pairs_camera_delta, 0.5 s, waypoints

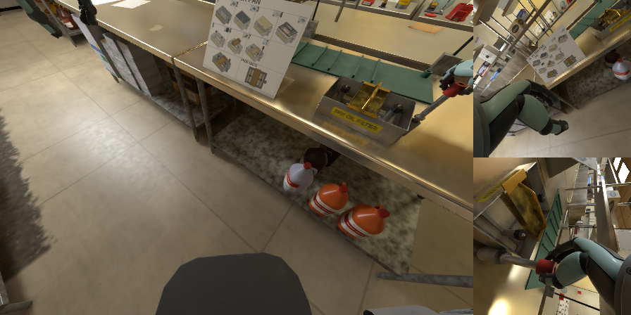R 584 -185 420, 58 20 79, -40 -77 49, 19, tips 13 22 105, 21 55 106, 5 54 105. L -239 -196 226, -1 56 83, -35 77 -53, 40, tips 13 -13 105, 20 -66 105, 5 -65 105. Base. Camera 1287, 1 -56 -83

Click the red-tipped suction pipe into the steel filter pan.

R: position x=+0 y=+7 z=+10 grip=-15 thumb thumb_x=+3 thumb_y=+25 thumb_z=-9 index index_x=-3 index_y=-16 index_z=-6 middle middle_x=+0 middle_y=-9 middle_z=-3 | L: position x=+0 y=+0 z=+0 rotation rx=-0.1 ry=+0.0 rz=+0.0 grip=+1 thumb thumb_x=+0 thumb_y=+0 thumb_z=+0 index index_x=+0 index_y=+0 index_z=+0 middle middle_x=+0 middle_y=+0 middle_z=+0
